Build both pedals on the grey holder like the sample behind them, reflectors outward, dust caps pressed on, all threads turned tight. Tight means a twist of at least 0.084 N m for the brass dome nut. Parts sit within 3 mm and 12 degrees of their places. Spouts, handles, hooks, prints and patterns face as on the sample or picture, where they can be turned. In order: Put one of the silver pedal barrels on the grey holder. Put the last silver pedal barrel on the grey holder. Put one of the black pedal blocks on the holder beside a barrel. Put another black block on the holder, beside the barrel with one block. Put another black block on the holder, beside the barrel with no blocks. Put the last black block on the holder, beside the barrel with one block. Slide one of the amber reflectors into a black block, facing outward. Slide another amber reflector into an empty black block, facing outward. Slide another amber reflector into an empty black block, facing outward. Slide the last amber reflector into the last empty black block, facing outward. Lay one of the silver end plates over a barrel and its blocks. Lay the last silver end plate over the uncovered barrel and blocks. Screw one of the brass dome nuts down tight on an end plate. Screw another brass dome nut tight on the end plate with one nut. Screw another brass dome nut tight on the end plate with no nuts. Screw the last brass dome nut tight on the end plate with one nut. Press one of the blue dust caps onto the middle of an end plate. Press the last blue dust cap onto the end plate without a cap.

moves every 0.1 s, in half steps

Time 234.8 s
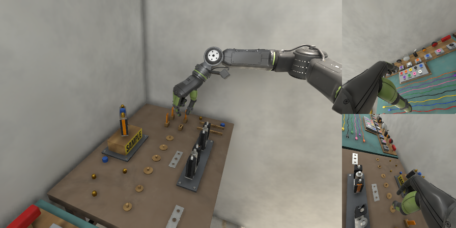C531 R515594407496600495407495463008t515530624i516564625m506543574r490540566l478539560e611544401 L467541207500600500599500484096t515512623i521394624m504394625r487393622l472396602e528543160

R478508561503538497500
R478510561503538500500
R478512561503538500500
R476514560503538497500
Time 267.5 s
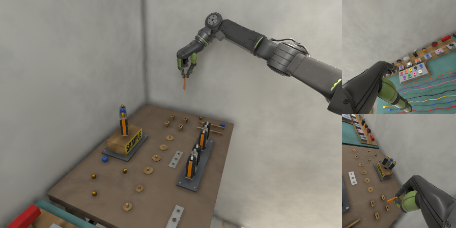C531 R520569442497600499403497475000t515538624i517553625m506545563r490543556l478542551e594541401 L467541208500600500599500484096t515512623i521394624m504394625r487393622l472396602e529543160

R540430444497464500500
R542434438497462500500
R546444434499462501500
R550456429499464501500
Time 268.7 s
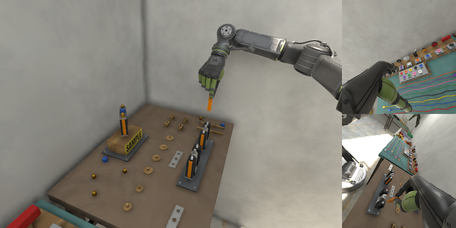C531 R542581412497600494451494413000t515538624i517553625m506545563r490543556l478542551e616541401 L467541208500600500599500484096t515512623i521394624m504394625r487393622l472396602e529543160

R504558496500486500500
R503542497
R503526497
hold
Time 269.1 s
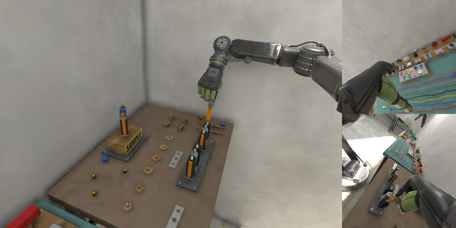C531 R542589412498600494454494411000t515538624i517553625m506545563r490543556l478542551e615541401 L467540208500600500599500484096t515512623i521394624m504394625r487393622l472396602e529543160

hold
hold
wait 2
R500500497503502500500
R500502494510506498500t503510497e513504498
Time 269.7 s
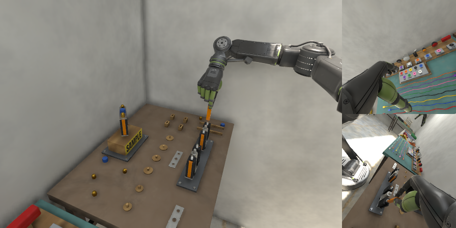C531 R542589412498600496453495412000t515538624i517553625m506545563r490543556l478542551e616541401 L467540208500600500599500484096t515512623i521394624m504394625r487393622l472396602e529543160

R501506493510508498500
R501506496506504500500
R501508499
R501510499
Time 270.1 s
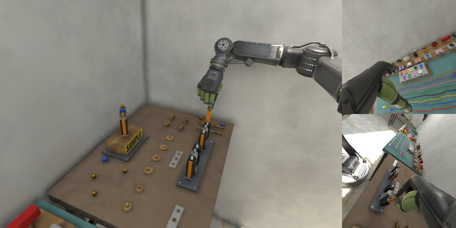C531 R542591411498600500451499413000t516538624i517553625m506545563r490543556l478542551e617542401 L467540207500600500599500484096t515512623i521394624m504394625r487393622l472396602e528543160

R501510499
R503508497
R503508497
R501508499
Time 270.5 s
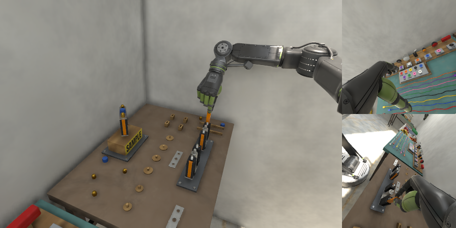C531 R542594411498600500451499413000t516538624i517553625m507545563r490543556l478542551e618542401 L467541208500600500599500484096t515512623i521394624m504394625r487393622l472396602e528543160

R501508499
R503508497
hold
hold
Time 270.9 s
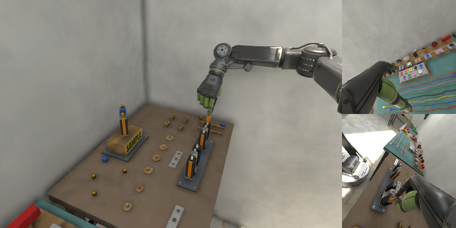C531 R542596411498600500451499413000t516538624i517553625m506545563r490543556l478542551e617542401 L467541208500600500599500484096t515512623i521394624m504394625r487393622l472396602e528543160

R500496497
hold
hold
hold
R501498499
